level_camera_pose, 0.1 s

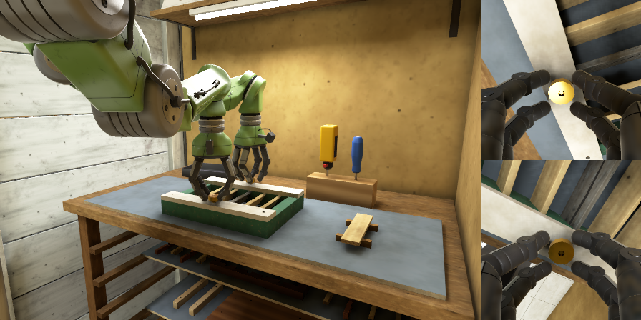R -67 226 730, 0 100 0, 100 0 -3, 20, tips 18 -18 147, 18 18 146, -18 18 147, -18 -18 147. L 28 227 889, 0 100 0, -77 0 -63, 20, tips 19 18 147, 18 -18 147, -18 -18 146, -18 18 147. Base. Camera 310, 0 20 98, 100 1 0
R483557433500600500600500497020t500500500i500500500m500500500r500500500 L507557472500600500423500437020t500500500i500500500m500500500r500500500 B500500500

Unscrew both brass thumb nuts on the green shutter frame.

R483556433500600500585500448021t500499500m500499500r500499500 L507557472500600500401500484020t500501500m500499500
